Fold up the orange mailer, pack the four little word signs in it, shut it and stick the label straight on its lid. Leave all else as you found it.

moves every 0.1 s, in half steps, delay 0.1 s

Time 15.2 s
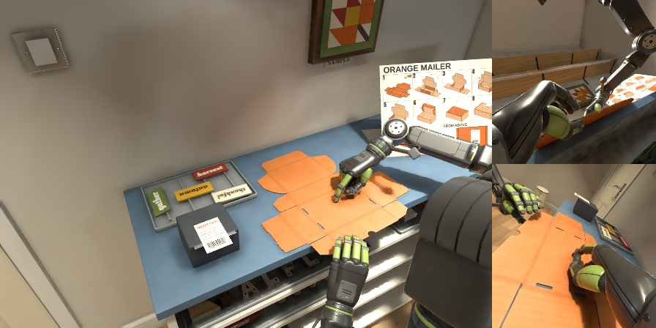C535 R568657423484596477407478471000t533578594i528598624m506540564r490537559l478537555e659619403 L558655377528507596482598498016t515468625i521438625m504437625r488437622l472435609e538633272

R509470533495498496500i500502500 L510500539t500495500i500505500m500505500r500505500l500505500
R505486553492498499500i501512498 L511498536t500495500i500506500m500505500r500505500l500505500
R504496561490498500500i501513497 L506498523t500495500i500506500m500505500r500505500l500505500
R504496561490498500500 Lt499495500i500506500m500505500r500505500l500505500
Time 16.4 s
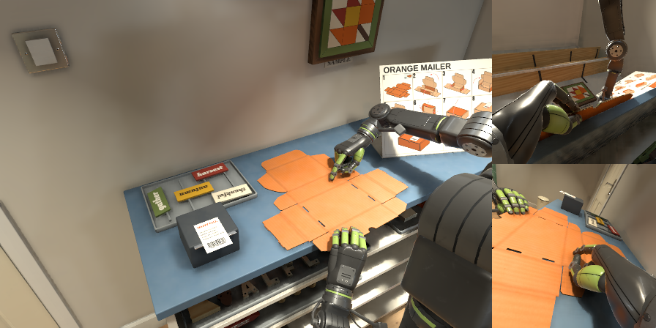C535 R570660446486592463407475471000t533578594i529611621m506540564r490537559l478537555e636602414 L559656384528507596482598498000t516459624i521446626m505448624r487451622l473449609e539636277

R502516499i500500499
Ri498499500
Ri497496501
Ri497496502
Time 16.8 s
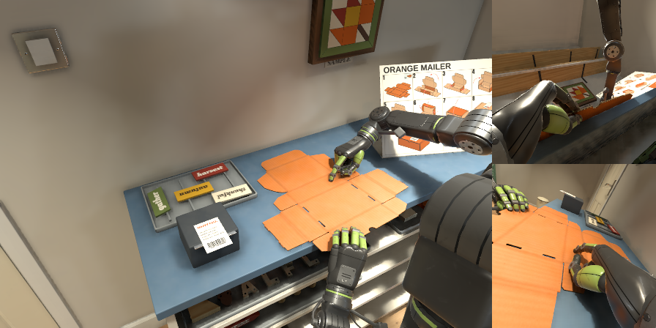C535 R571661447485592463408474471000t533578594i531614619m506540564r490537559l478537555e634601414 L559655384528507596482598498000t516459624i521446626m505448624r487451622l472450609e539636278

L502496499
Ri497496502 L500484500495500496500
Ri496495502 L498468501487500492500
Ri496494503 L497452502479500488500
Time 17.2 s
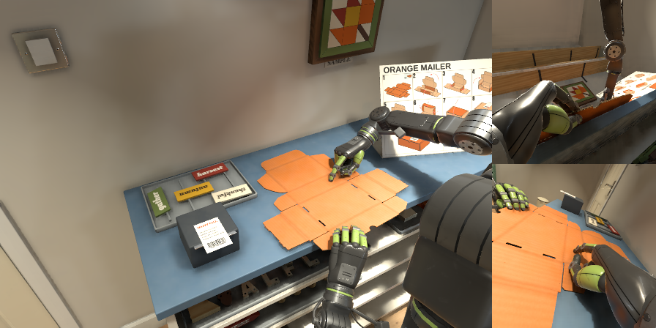C535 R571661446485592463408473471000t533578594i530614619m506540564r490537559l478537555e634601414 L559652384528511595484599493000t516459624i521446626m505448624r487452621l472450609e539635275

L495442506472500485500
Ri496493503 L492434513468500483500
Ri496491503 L488432518468500483500
L484432523469500480500
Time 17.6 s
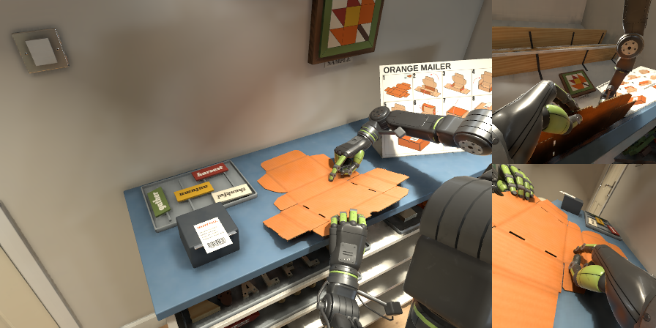C535 R570661446485592463408473471000t533578594i529613620m506540564r490537559l478537555e634601414 L558640387530528591496596472000t517459624i521446626m505449624r488453621l472450609e533630267

Ri496491504 L484434529469500480500
L481438533468500483500
Ri496490504 L479444537470500485500
L476450542472500485500
